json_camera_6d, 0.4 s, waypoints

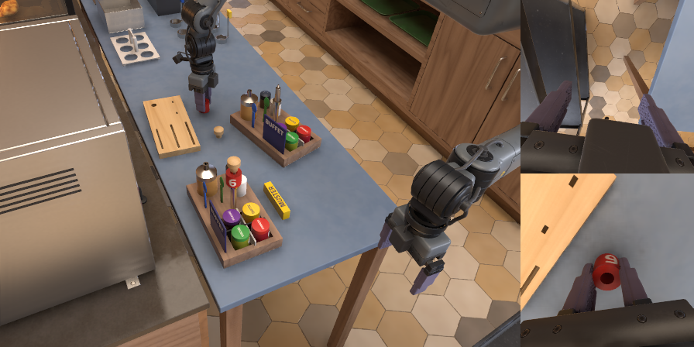R -179 -221 1355, -5 70 71, 33 -66 68, 33. L 264 169 798, -5 70 71, -38 -67 64, 94. Base. Camera 851, 5 -70 -71
{"right": {"position": [-0.179, -0.221, 1.355], "rotation": [-0.944, -0.269, 0.192, 0.326, -0.660, 0.677], "gripper": 0.033}, "left": {"position": [0.264, 0.169, 0.798], "rotation": [-0.924, 0.238, -0.301, -0.380, -0.672, 0.635], "gripper": 0.094}, "base": [0.000, 0.000, 0.000]}

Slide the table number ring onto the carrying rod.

{"right": {"position": [-0.103, -0.277, 1.258], "rotation": [-0.984, -0.157, 0.086, 0.171, -0.692, 0.701], "gripper": 0.000}, "left": {"position": [0.264, 0.168, 0.798], "rotation": [-0.924, 0.238, -0.300, -0.380, -0.672, 0.635], "gripper": 0.094}, "base": [0.000, 0.000, 0.000]}
